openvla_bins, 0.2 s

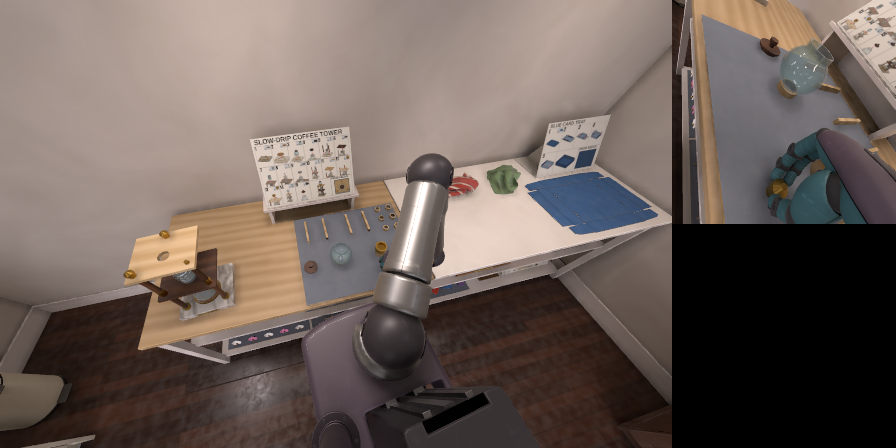R 224 196 958, 0 60 80, -87 -40 30, 14, tips 15 31 124, 24 60 125, 6 62 125, -9 41 58, -21 40 53. Base. Camera 920, 0 -60 -80

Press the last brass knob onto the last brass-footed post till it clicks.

122 124 122 128 127 127 0 128 128 128 128 128 128 128 128 128 127 129 127 128 129 127 128 128 128
